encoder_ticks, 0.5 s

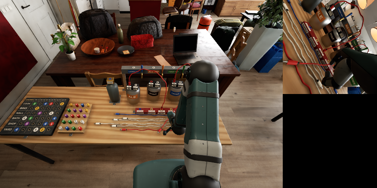R joints 8 51 139 -57 -23, 467 -55 125, 18 -26 -95, 97 18 13, 14, tips 18 27 107, 18 68 108, 7 44 75. Torso joints 801. Base. Camera 18 172 949, 65 -1 -76, -1 -100 0
2137,2630,3625,1399,1786,14,18,27,107,18,68,108,7,44,75,801,0,0,2048

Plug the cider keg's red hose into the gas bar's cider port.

2040,2722,3595,1373,1642,14,18,26,107,18,68,108,7,44,74,801,0,0,2048
